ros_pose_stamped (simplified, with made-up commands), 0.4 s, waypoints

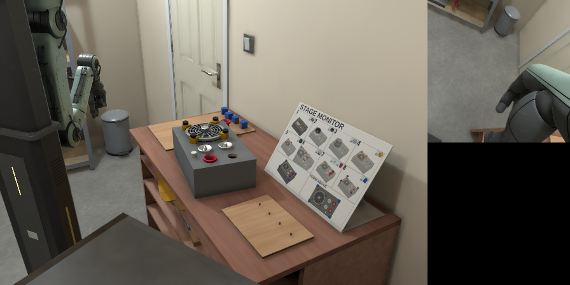R 364 109 121, -23 -12 -97, 85 46 -26, 21, tips 19 29 148, 20 85 150, 8 52 89, -13 48 79. Base. Camera -876 -1015 747, 82 35 -45, 38 -92 -2
pose: {position: {x: 0.3635, y: 0.1095, z: 0.1212}, orientation: {x: -0.509, y: -0.851, z: 0.109, w: 0.070}}
gripper: {position: 0.0208}
thumb: {thumb_x: 0.0194, thumb_y: 0.0286, thumb_z: 0.1483}
index: {index_x: 0.0197, index_y: 0.0845, index_z: 0.1495}
middle: {middle_x: 0.0077, middle_y: 0.0524, middle_z: 0.0893}
ring: {ring_x: -0.0134, ring_y: 0.0484, ring_z: 0.0795}
base: {forward: 0.0000, left: 0.0000, turn_left: 0.000}

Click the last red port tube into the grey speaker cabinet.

pose: {position: {x: 0.3634, y: 0.1094, z: 0.1212}, orientation: {x: -0.509, y: -0.851, z: 0.110, w: 0.069}}
gripper: {position: 0.0210}
thumb: {thumb_x: 0.0193, thumb_y: 0.0285, thumb_z: 0.1483}
index: {index_x: 0.0194, index_y: 0.0840, index_z: 0.1495}
middle: {middle_x: 0.0077, middle_y: 0.0527, middle_z: 0.0889}
ring: {ring_x: -0.0135, ring_y: 0.0484, ring_z: 0.0796}
base: {forward: 0.0129, left: -0.0012, turn_left: -0.196}
